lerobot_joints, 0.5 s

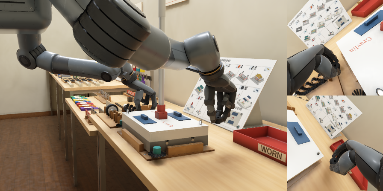R joints 22 48 -47 107 29 -52 34, 566 -151 935, 1 0 -100, 92 40 1, 22, tips 17 28 123, 25 66 124, 6 66 125, -14 42 56. L joints -3 40 -37 113 1 -59 52, 480 203 880, -1 0 -100, -100 -2 1, 21, tips 17 -28 123, 25 -65 125, 6 -66 124, -14 -42 56. Torso joints 796. Base. Camera 82 -846 1130, 34 92 -16, 94 -35 0
{"right_j1.pos": 22.2, "right_j2.pos": 48.0, "right_j3.pos": -47.1, "right_j4.pos": 106.7, "right_j5.pos": 28.7, "right_j6.pos": -52.4, "right_j7.pos": 33.7, "right_grip.pos": 23, "right_thumb_x.pos": 16.6, "right_thumb_y.pos": 27.6, "right_thumb_z.pos": 123.2, "right_index_x.pos": 25.3, "right_index_y.pos": 66.3, "right_index_z.pos": 123.9, "right_middle_x.pos": 5.6, "right_middle_y.pos": 65.6, "right_middle_z.pos": 124.7, "right_ring_x.pos": -13.5, "right_ring_y.pos": 42.3, "right_ring_z.pos": 56.4, "left_j1.pos": -2.8, "left_j2.pos": 39.7, "left_j3.pos": -37.3, "left_j4.pos": 112.6, "left_j5.pos": 0.6, "left_j6.pos": -59.3, "left_j7.pos": 52.5, "left_grip.pos": 22, "left_thumb_x.pos": 17.0, "left_thumb_y.pos": -27.9, "left_thumb_z.pos": 123.2, "left_index_x.pos": 25.2, "left_index_y.pos": -65.2, "left_index_z.pos": 125.1, "left_middle_x.pos": 5.6, "left_middle_y.pos": -66.0, "left_middle_z.pos": 124.1, "left_ring_x.pos": -13.5, "left_ring_y.pos": -42.4, "left_ring_z.pos": 56.4, "t1.pos": 796.2, "forward.pos": 0.0, "left.pos": 0.0, "turn_left.pos": 0.0}

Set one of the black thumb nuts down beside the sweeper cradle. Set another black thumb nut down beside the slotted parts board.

{"right_j1.pos": 19.5, "right_j2.pos": 40.5, "right_j3.pos": -50.1, "right_j4.pos": 93.2, "right_j5.pos": 20.9, "right_j6.pos": -43.9, "right_j7.pos": 34.8, "right_grip.pos": 7, "right_thumb_x.pos": 17.9, "right_thumb_y.pos": 38.3, "right_thumb_z.pos": 121.3, "right_index_x.pos": 25.3, "right_index_y.pos": 61.6, "right_index_z.pos": 123.4, "right_middle_x.pos": 5.6, "right_middle_y.pos": 60.5, "right_middle_z.pos": 123.0, "right_ring_x.pos": -13.3, "right_ring_y.pos": 42.0, "right_ring_z.pos": 56.7, "left_j1.pos": -3.1, "left_j2.pos": 37.1, "left_j3.pos": -38.7, "left_j4.pos": 106.3, "left_j5.pos": -2.6, "left_j6.pos": -54.2, "left_j7.pos": 53.4, "left_grip.pos": 7, "left_thumb_x.pos": 18.0, "left_thumb_y.pos": -38.6, "left_thumb_z.pos": 120.5, "left_index_x.pos": 25.2, "left_index_y.pos": -59.1, "left_index_z.pos": 123.6, "left_middle_x.pos": 5.6, "left_middle_y.pos": -61.9, "left_middle_z.pos": 123.0, "left_ring_x.pos": -13.4, "left_ring_y.pos": -42.4, "left_ring_z.pos": 56.3, "t1.pos": 796.2, "forward.pos": 0.0, "left.pos": 0.0, "turn_left.pos": 0.0}
